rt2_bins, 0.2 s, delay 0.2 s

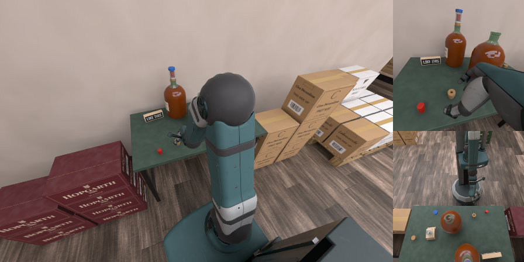R 539 -18 180, 40 39 -83, 75 -66 5, 42, tips 15 7 124, 15 86 126, 6 44 74. Camera 11 135 794, 61 -32 -72, -47 -88 0

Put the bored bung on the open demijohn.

0 144 111 103 140 120 111 141 128 128 128 128 128 128 128 128 128
